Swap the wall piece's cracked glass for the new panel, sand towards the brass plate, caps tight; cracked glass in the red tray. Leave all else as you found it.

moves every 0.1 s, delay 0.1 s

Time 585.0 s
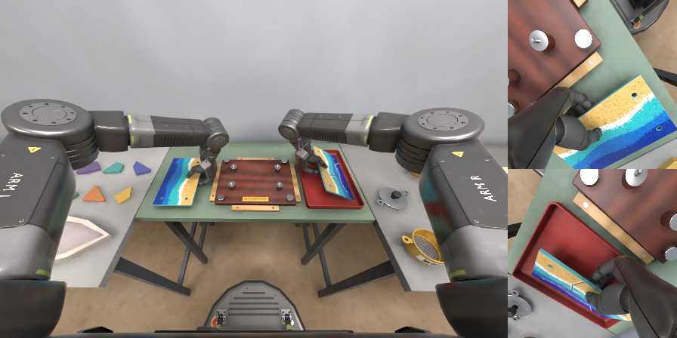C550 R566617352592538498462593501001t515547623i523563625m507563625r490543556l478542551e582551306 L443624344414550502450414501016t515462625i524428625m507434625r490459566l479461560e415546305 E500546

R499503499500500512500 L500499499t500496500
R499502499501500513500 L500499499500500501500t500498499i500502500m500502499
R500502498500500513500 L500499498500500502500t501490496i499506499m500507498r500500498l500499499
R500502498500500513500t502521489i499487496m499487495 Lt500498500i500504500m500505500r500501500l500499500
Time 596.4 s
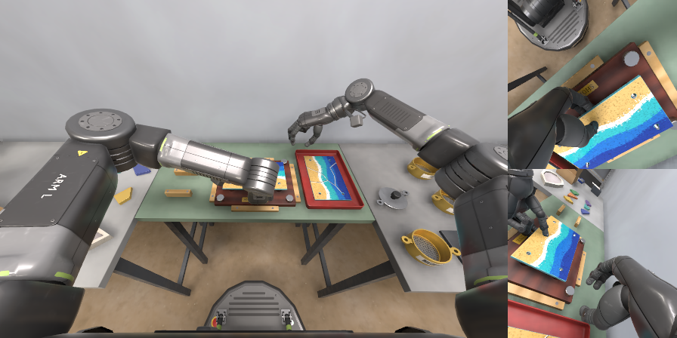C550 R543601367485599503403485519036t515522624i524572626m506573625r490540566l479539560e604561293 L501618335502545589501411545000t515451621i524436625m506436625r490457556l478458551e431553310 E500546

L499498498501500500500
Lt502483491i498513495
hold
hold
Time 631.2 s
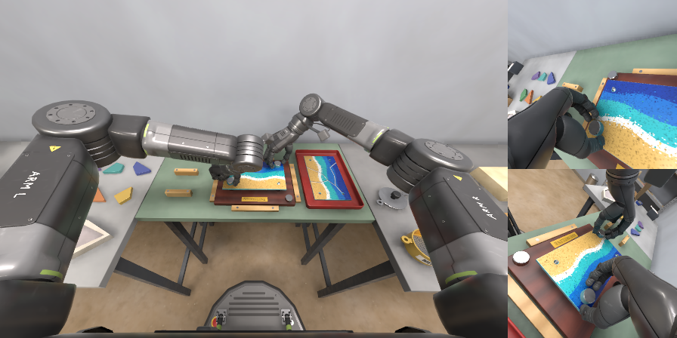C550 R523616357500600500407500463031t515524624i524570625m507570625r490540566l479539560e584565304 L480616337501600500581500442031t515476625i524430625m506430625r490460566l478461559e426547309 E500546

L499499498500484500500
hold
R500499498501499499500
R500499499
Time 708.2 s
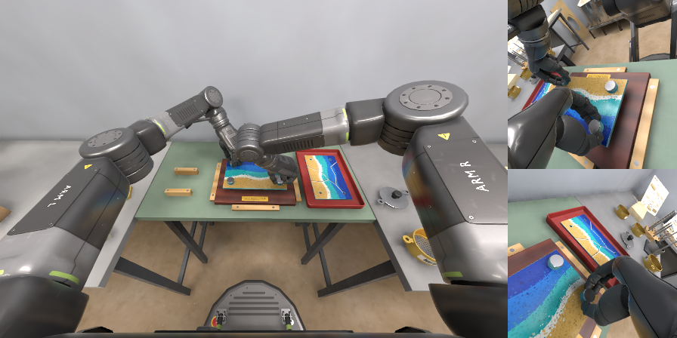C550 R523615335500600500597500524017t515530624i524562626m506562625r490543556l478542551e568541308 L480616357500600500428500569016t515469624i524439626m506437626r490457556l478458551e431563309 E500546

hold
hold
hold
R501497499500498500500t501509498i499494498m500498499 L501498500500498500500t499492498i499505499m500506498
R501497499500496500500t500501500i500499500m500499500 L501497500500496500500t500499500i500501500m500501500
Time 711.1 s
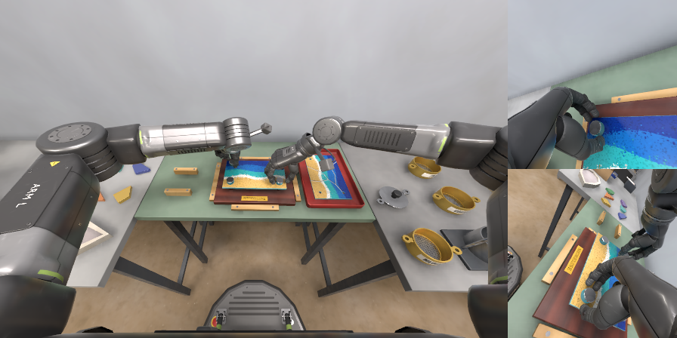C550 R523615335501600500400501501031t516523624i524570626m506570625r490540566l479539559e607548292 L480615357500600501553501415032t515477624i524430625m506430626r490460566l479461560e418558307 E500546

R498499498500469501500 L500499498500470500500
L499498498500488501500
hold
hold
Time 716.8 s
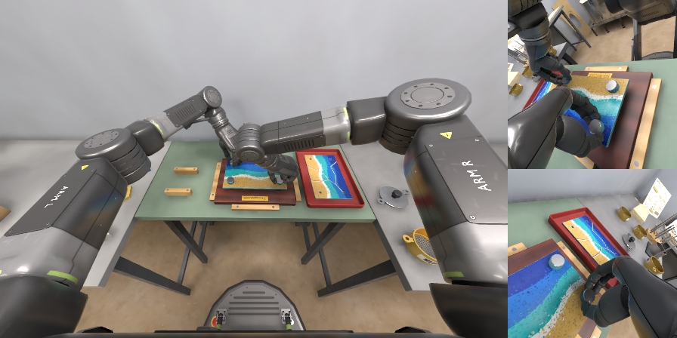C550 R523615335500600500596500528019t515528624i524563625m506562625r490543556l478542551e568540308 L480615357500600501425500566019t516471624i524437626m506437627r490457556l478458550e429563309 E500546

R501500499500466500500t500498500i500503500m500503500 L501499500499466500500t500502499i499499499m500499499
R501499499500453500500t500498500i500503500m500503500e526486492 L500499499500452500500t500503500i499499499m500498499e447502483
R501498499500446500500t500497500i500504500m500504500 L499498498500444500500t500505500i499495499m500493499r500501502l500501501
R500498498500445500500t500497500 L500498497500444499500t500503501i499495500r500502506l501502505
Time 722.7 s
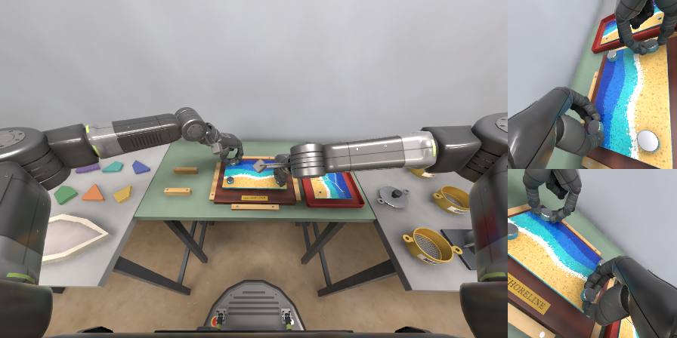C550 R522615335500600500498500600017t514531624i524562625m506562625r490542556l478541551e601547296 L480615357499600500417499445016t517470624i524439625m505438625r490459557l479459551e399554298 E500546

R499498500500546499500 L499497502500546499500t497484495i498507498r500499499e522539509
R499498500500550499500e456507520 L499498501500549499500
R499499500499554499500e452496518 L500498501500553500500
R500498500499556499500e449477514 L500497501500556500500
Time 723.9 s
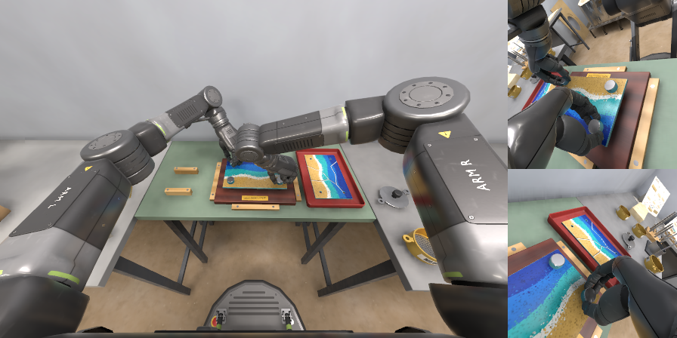C550 R523615335500600501597500525017t514531624i524562625m506562625r490543556l478542551e567540309 L480615357500600500427500569016t516469624i524438625m505437626r490457556l478458551e431564309 E500546

R500499499500500500500 L500499499500500500500
hold
hold
hold
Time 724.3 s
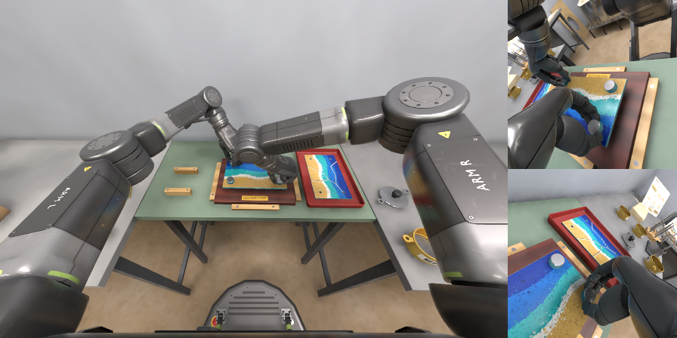C550 R522615335500600501597499525017t515531624i524562625m506562625r490543556l478542551e567540309 L480616357501600500428500569017t514469624i524439625m507437626r490457556l478458551e430565309 E500546

R500498500499499500500t504515496 L501498500500498500500t498487496i499507497m499509496
R500497500499497500500t502507498i499497499m500498499 L502497501500495501500t499494498i499503499m500504498
R501498500499490500500t500499500i500501500m500501500 L502497501499488501500t500501500i500499500m501500500
R501498500499481500500t500499500i500501500 L502497501499480500500m500499500
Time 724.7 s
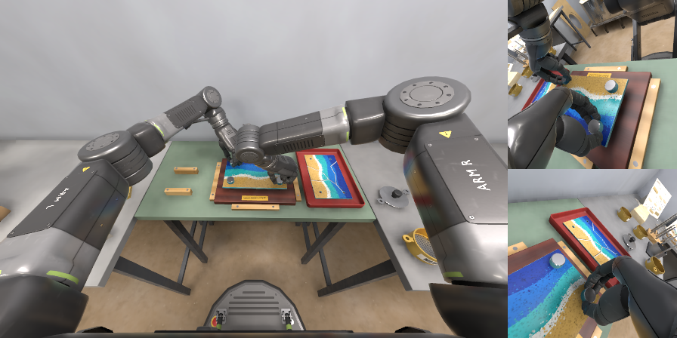C550 R523615335500600501596499528018t515530624i524563625m506563625r490543556l478542551e567540309 L480615357500600500425500566018t514470624i524438625m506436626r490457556l478458551e430565309 E500546

R501498500499466500500t500498500i500501500m500502500 L501498500500465500500t500502500i499499500m500499500
R500499500499453500500t500499500i500502500m500502500e526486492 L500498499500452500500t500502500i499499500m500498500e446504482
R500499498499446500500t500497500i500504500m500504500 L500498498500445500500t500504500i499498500m500496500
R501498497500445500500t500496500i500506500m500505500r500498504l500498504e540488485 L500497498500444499500t500504500i500496499m500495499r500502503l500501504
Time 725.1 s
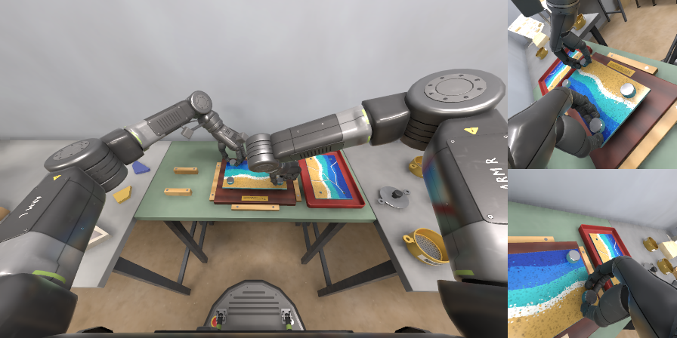C550 R522615335500600500571500571023t515527624i524565625m506565625r490543556l478542551e574537306 L480615357499600501403499522023t514472624i524434626m507434626r490457556l478458551e416566305 E500546

R502499497500448500500t500496500l500499503 L501498498500447499500i500496499r500503504l500501503
R502499498500453500500t500498500r500498507l501498506e541494482 L502498498500452498500r500502507l501502506
R501499499499456500500r500499504 L502499498500456498500t501501500r500500504l500501503
R501499499499457500500l500500503e535498481 L501499499500457499500r500500503
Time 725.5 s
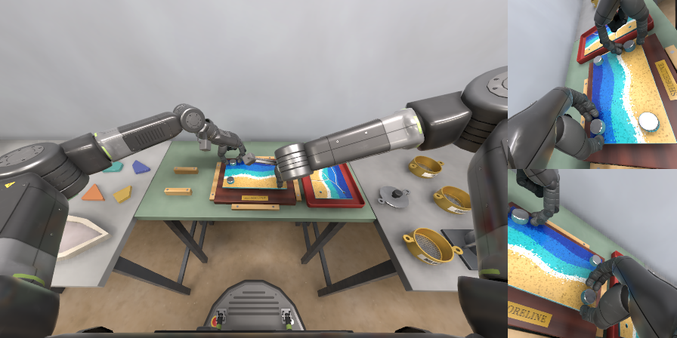C550 R522615335501600500510500599031t515523624i524570625m506569625r490541561l478540555e589533300 L480615357500600500411500455030t514475624i524430625m507430625r490460561l479460555e401563298 E500546

R501499499500458501500r500500502l500500502 L501499499500458500500i500500501r500500502l500500502e498494499
R501499499500458501500r500500502l500500502 L501498499500458500500
R501500500500457501500r500500502l501499502e515491486 L501499499500456500500r500500502
R501499500499459501500r500500502 L500498500500458500500i500501500r500500502l500500502
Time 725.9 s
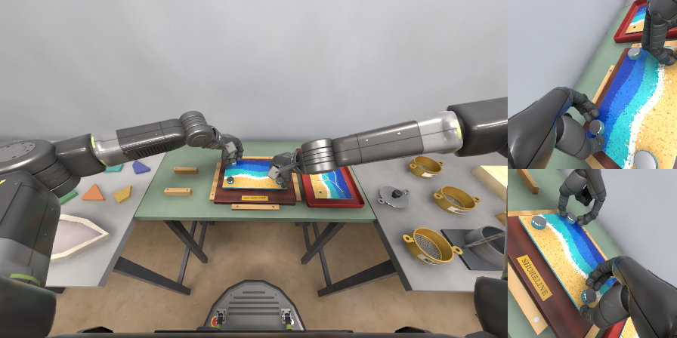C550 R522615335501600500454500589032t515523624i524570625m506569625r490541564l478540558e601532293 L481615357500600500449500414031t515476624i524429626m507430625r490459564l478460558e399561297 E500546

R501499500500466501500e490472495 L500499500500465500500
R500498501500474501500e488476498 L499499499500473500500
R500498501501479500500e495493500 L499499499500477500500
R499498501500480500500e511517500 L500499499500478500500
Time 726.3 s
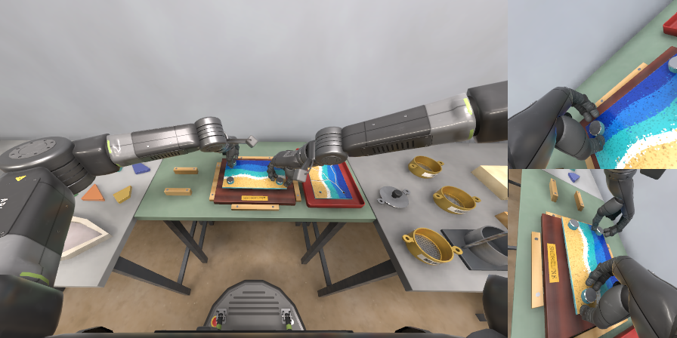C550 R523615335500600500420501561032t515523624i524570625m506569625r490541565l479539559e599523291 L480615357500600500491500400031t515476624i524430626m507430625r490459566l478460559e404562300 E500546

R499499499500479500500r500499501 L501499499500478500500l501501500
R500500499500473500500e524554501 L501499499500474501500
R500499498500467501500e519562502 L500499499500468501500
R501499499500462501500e508557505 L500499499500463501500
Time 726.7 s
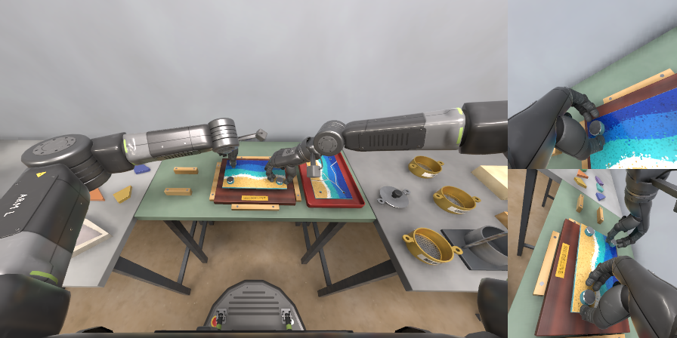C550 R522615335501600500405501532032t515523624i524570625m506570625r490540566l479539559e605534291 L480615357501600500524500403031t515476624i524430626m507430625r490459566l479461560e411563304 E500546

R501499499500456500500 L500500499500457500500
R499499499500451500500 L499500499499452500500e543498513
R498498499500462501500 L499499498499462500500
R498499499500481501500 L499498499500481501500e518492505
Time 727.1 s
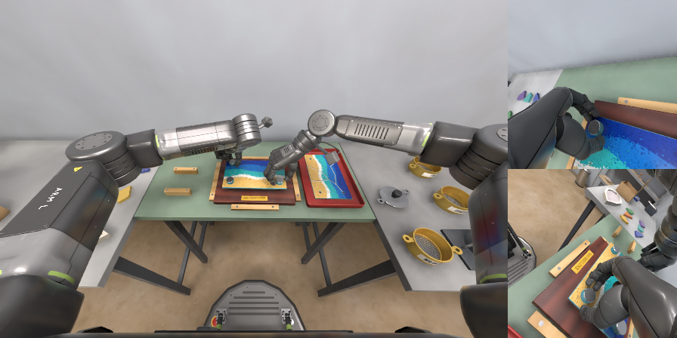C550 R522615335500600500403500474032t515523624i524570625m506570625r490540566l479539559e603551295 L480615357501600500574499433031t515476624i524430626m507430625r490459566l479461560e424564308 E500546

hold
hold
hold
hold
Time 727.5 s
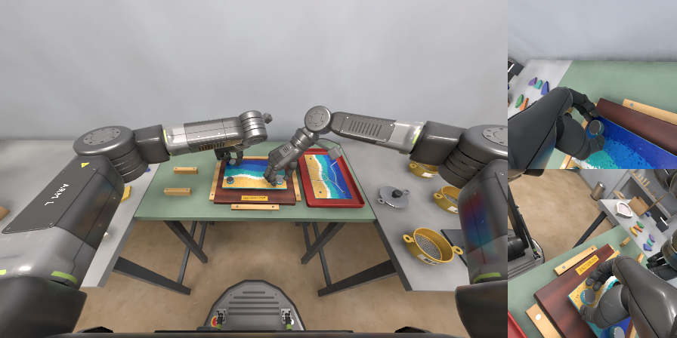C550 R522615335500600500406500466032t515523624i524570625m506570625r490540566l479539559e600553297 L480615357500600500580500440031t515476624i524430626m507430625r490459566l479461559e429562309 E500546

Rt500502500i500498500m500499500 Lt500499501i500502500m500501501
Rt500505500i500495500m500496500 Lt500496501i500506500m500504501e500494500
Ri500495500 Lt500496500m500505500
Rt500505500i500494500m500496500 L499498499500501500500t500494500i500506500m500506500e501491501
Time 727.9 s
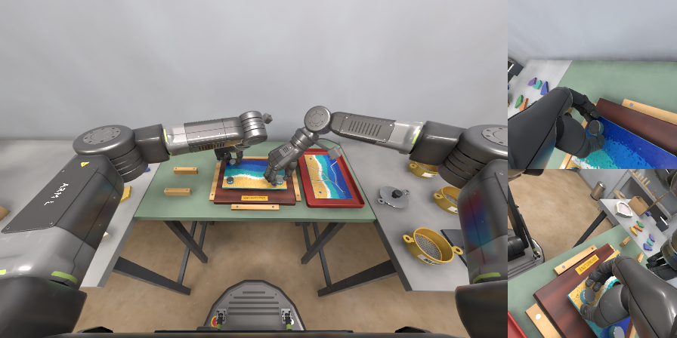C550 R522615335500600500406500466026t515526624i524567626m506567625r490540566l479539559e600553297 L480615357500600500580500440026t515474625i524434626m507432626r490459566l479461559e429561309 E500546

R500499498500501499500t500504500i500494500m500496500 L500499499500502500500t500494500i500506500m500506500e498494500
R500498499500504499500t501500500i500494500m500496501 L499498499500504500500t499500500i500506500m500505500
R499498499500510500500i499499500m500496501 L499499499500510500500t500498499i500502499m500502499
R499499499500519500500t501504499i499497499m500499499 L499499499500518499500t501491498i499503499m499504498
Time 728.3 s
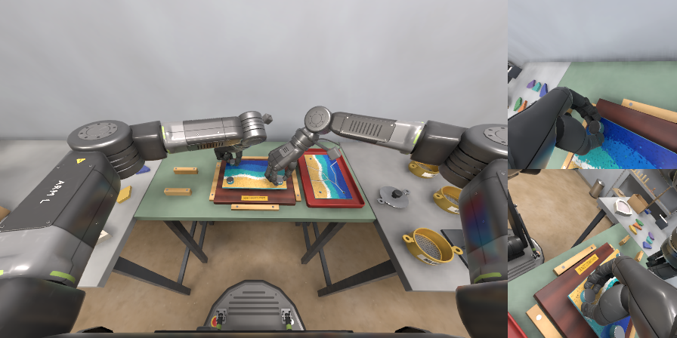C550 R522615335500600500405500469020t515528625i525562626m506563626r490540566l479539559e601553296 L480615357500600500577500436020t515472625i524439626m507437626r490459566l479461559e428559309 E500546

R500499499501532500500t501512497i499495498m500498498r500501498l500500499 L500499499500532499500t501483495i499505498m499506497r500500497l500500498
R500499499501543500500t501515496i499493497m500497497r500500497l500500497e517473485 L500498499500543500500t501479494i498508498m499508497l501500497
R500499499501543500500i499493498l501500497 L499498499501544500500t500481494i499508497
R499498500500537500500t502513497i498491498m500495498r500500497 L498498499501537500500i499509497m500509496r500500497l501499497
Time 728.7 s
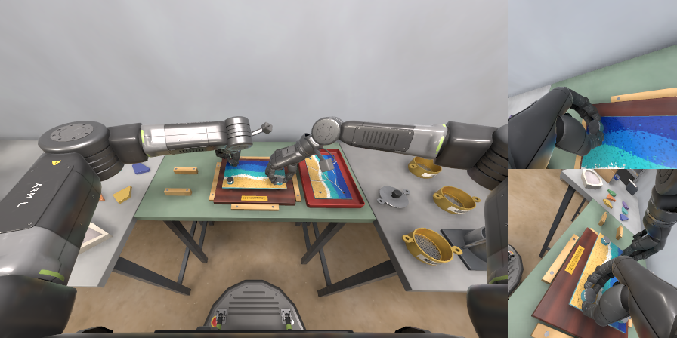C550 R522616335501600500401501514018t514530624i525562625m506563625r490540564l479539558e606549292 L481615357500600499542500409017t516470624i524439626m506437625r490460563l479461557e419558307 E500546

R499498500500532500500t502515496m500493498r500500497l501501498 L498498500500531499500
R499498499500530500500t502513496m500494498r500500497l500500498 L499498500500530499500i498509497r500500497l500500498
R500499499500531500500t502512497i498493498m500496499r500500497l500500498e499494499 L499498500500530499500r500500497l500500498
R499499499500532500500m500496498r500500497l500500498e506516500 L499498500501531499500
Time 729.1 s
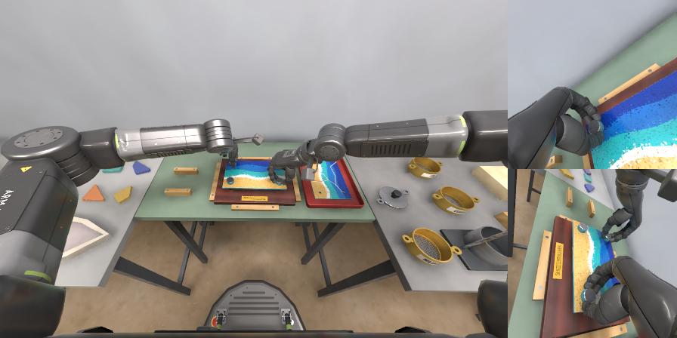C550 R522616335501600500416501554017t514530624i524562626m506563625r490540561l479539555e607537290 L481616357500600499499499400016t516470625i524440625m506437625r491460560l479461555e408557303 E500546

R500499499500533500500l500501498e506530501 L499497500501532500500r500499497l500499498
R500498500501535500500t503513496i498492497m500495497r500501497l500501498 L499497500501534500500
R500499500501538500500t504515496i498491497m499493497 L499498500500538499500
R499499500501541500500t503512497i498492497m499495498l500501499 L499498501500540499500t499482494m500508497r499499499l500499499
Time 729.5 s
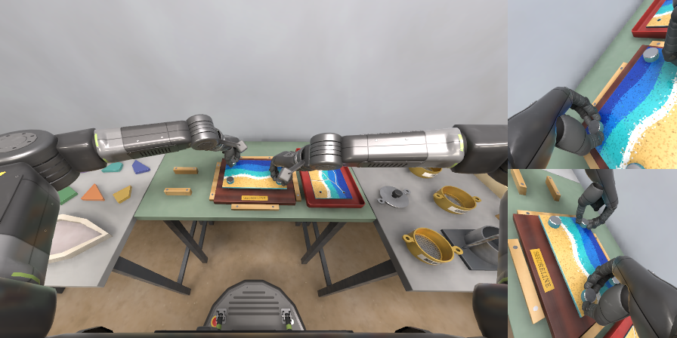C550 R522615335500600500448500586017t514530624i524562626m506563625r491540558l479540552e608544290 L481615357499600500455500411016t516470625i524440625m506438625r491459557l479460552e401557299 E500546

R500498500500542500500t503514496i499491497m500494498r499501499l500501499 L499497501500541499500
R500498499500541499500t503516495i499490497e469501521 L499497501500540499500
R500498499500541499500t503517495m500494498r499501499l500501499 L499497501500541499500r500499499l500499499
R500498500500544499500r500502499 L500497501501544499500e516525507
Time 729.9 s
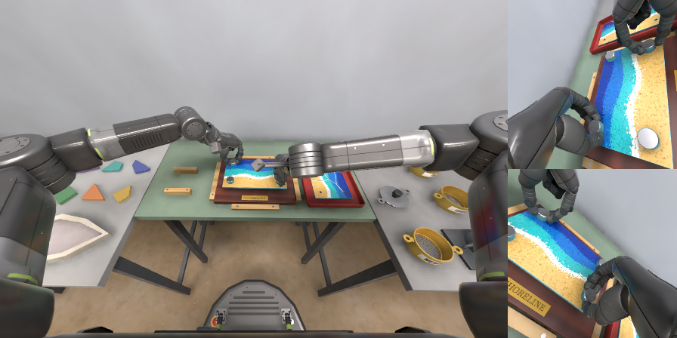C550 R522615335500600500502500600017t514530624i525562626m506563625r490541557l478541551e600547297 L481615357500600500415499447016t516470625i524439625m506438625r490458557l478459552e399558297 E500546

R500498500500547500500m499493497 L500497501500547499500
R500499500500551499500e456505519 L500498501500551499500
R500499499500554499500e450491517 L500498501500554500500
R500498499500556499500e449472512 L501497501500556500500
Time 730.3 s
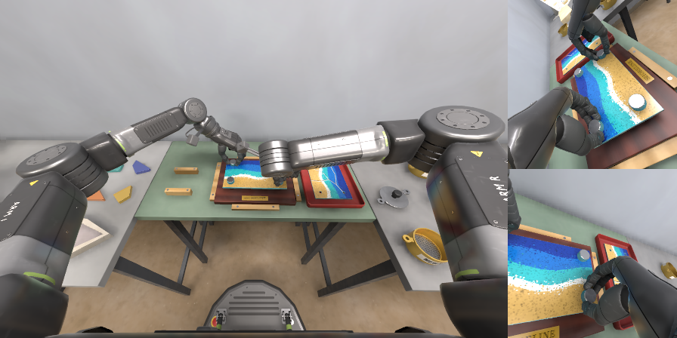C550 R523615335500600500562500579016t514530624i525561626m505562625r490543556l478542551e585549305 L480615357500600500400500509016t516469624i524439626m506437625r490457556l478458551e407566301 E500546

R501498499500556499500e455476508 L501497501500556500500t497483495
R500497499500542500500 L501497500500542499500
R500498499500521500500 L502497499499521500500
Rt503515495i497491497
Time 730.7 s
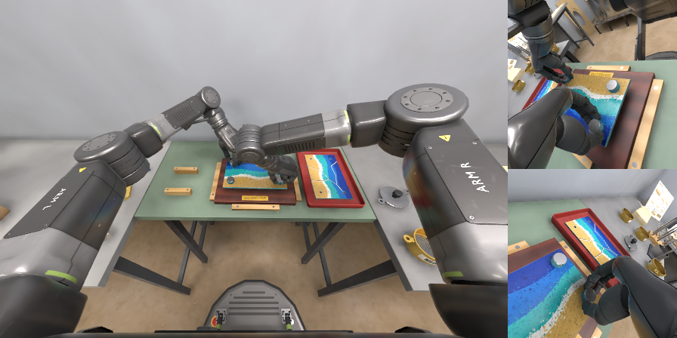C550 R523615335500600500597500526016t514531624i525561626m505563625r490543556l478542551e569542308 L480615357501600500425501567016t516468624i524438626m506437626r490457556l478458551e428565308 E500546

Rt502511497i498493498m501495498
L501497499500500500500
hold
R501498499
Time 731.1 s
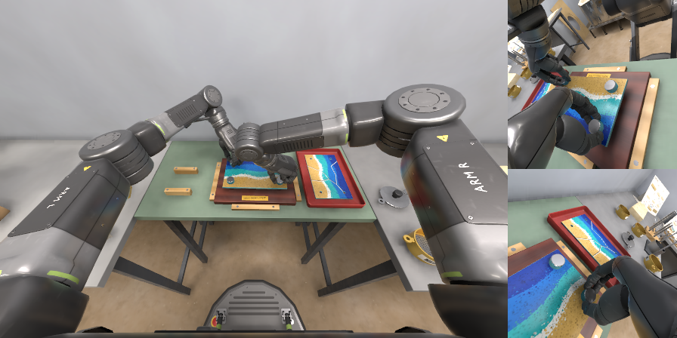C550 R522615335500600500597500524017t515531624i525562626m506563625r490543556l478542551e568542308 L480615357500600500427500569016t515469624i524438626m506437626r490457556l478458551e430564309 E500546

L502497500
hold
R501497499
R502497499
hold
Ri498492497
Rt502514496i498491497m499494498
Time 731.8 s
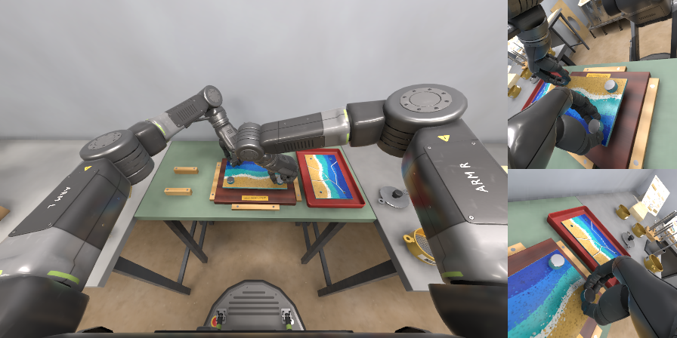C550 R523615335500600500597500524017t515530624i525561626m506563625r490543556l478542551e569542308 L480615357500600500427500569016t515468624i524438626m506436626r490457556l478458551e431564309 E500546

Rt502516495m499493497
Rt502517495i497490497 L501499499500500500500i498511496m500510496
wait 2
L501498499
Rt502513496i499493497m500495498 Lt498488496i498508497m500507497
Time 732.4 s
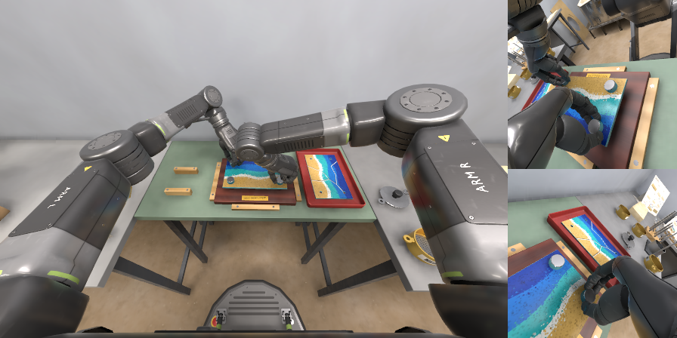C550 R523615335500600500597500524017t515530624i524562626m506562625r490543556l478542551e569542308 L480615357500600500428500569016t515469624i525439625m506437625r490457556l478458551e431564309 E500546

R501497498500498500500t501504499i500497499m500498499 L501497500500498500500t499496499i499502499m500503499
R501498498500496500500t500499500i500501500m500501500 L502497500500495500500t500501500i500499500m500499500
R501498499500489500500t500499500i499501500m500502500e504491498 L502497500500488500500t500501500i500499500m500499500
R501498499500481500500t500499500i499502500m500502500e503482497 L502498499500480500500t500502500i500499500m500499500
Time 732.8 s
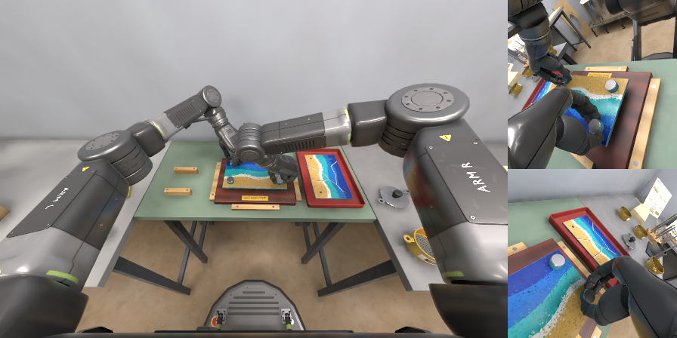C550 R523615335500600500596500528020t515528625i524563626m506563625r490543556l478542551e569542308 L480615357500600500425500566019t515470625i525437626m507435626r490457556l478458551e430564309 E500546

R501499499500466500500t500498500i500502500m500503500 L501498499500466500500t500502500i500499500m500498500
R501499498500453500500t500495500i500507500m500506500r500499501l500499501 L500499499500453500500t500505500i499495500m500495500r500501501l500501501
R501499498500446500500m500505500r500499502 L500498498500445500500t500506500i499493500r500503503e446501478
R500499498500445500500r500498506l501498505 L501498498500444499500t500504500r500502506l501502505
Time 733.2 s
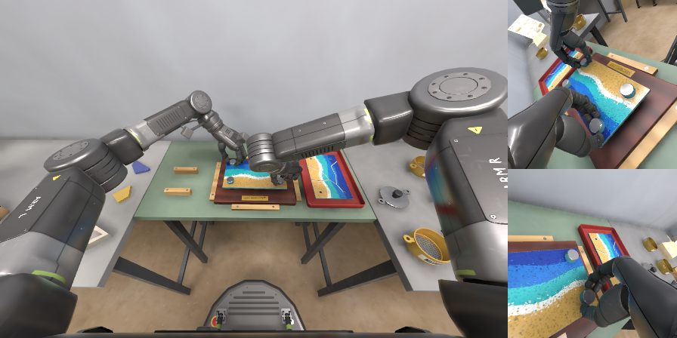C550 R523615335500600500571500571028t515524625i524567626m506568625r490542556l478541551e574536306 L480615357499600501403499523026t515474625i525433626m507432626r490458556l478459551e416566305 E500546

R501499499500448500500t500500499r500499504l501499504 L501498498500447499500i499498500l500501503
R501499499500453501500t500501500l501499506 L501499498500453499500l501501506e474486487
R501499500500456501500r500498503l500499504e537498481 L501499499500456499500i500501500r500500502
R500499499500458501500m501500500r500498503l500499504 L501499499500457499500r500500502l501501504e491491495
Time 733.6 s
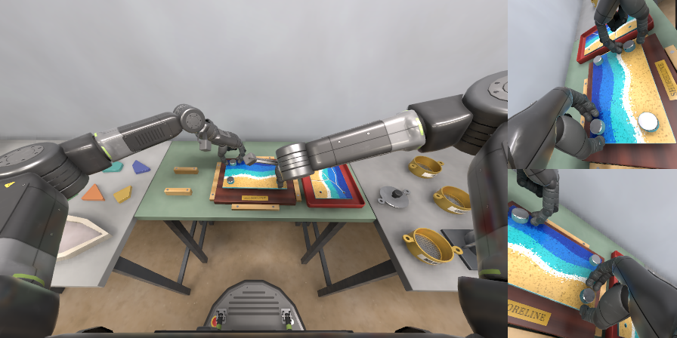C550 R523615335501600500510500600032t515523624i524570626m506570625r490541561l479540557e590534300 L480615357499600500411499455032t515477625i524429626m507430626r490460562l478460557e401563298 E500546

R500499499500458501500r500499503l500500502 L501498499500458499500r500500502l500500502
R501499500500458501500r500500502 L500499499500457499500r500500502l500500501
R501499500500459500500e517490485 L501499499500457500500r500500502
R501499499499460500500r500501502 L501498499500459500500
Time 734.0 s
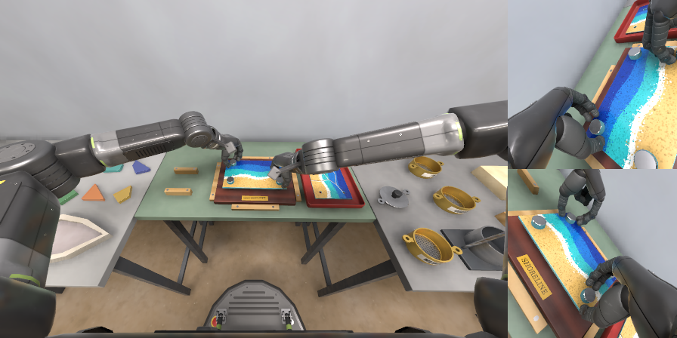C550 R523615335501600500454500589031t515524625i524570626m507570625r490539565l478539559e602533293 L480615357500600500449500414032t515477625i524430626m507430626r490460565l479461559e399561297 E500546

R500498500499465501500 L500498500500464500500
R499498501500471501500e497490498 L499498500500470500500
R499498501501474501500e503507500 L500499499500473501500
R499499501500475501500e513526500 L500499499500474501500
